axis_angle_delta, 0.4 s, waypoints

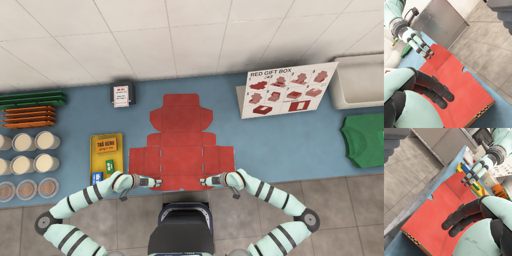R 403 -138 856, 1 17 -99, 0 99 17, 44, tips 13 11 104, 18 67 106, 3 67 105. L 402 130 856, 1 -17 -99, 0 99 -17, 44, tips 12 -11 105, 18 -68 106, 3 -68 105. Base. Camera 429 -63 1990, 21 0 -98, -2 -100 0

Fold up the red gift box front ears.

right position: 0.0 5.1 1.6; rotation: 0.99 0.10 -0.10 0.1; gripper: 4.3; thumb: 0.0 0.1 0.0; index: 0.0 -0.1 0.0; middle: 0.0 0.0 0.0
left position: 0.0 -5.0 1.6; rotation: -0.97 -0.12 0.20 0.1; gripper: 4.4; thumb: 0.0 -0.1 0.0; index: 0.0 0.0 0.0; middle: 0.0 0.0 0.0
base: 0.0 0.0 0.0
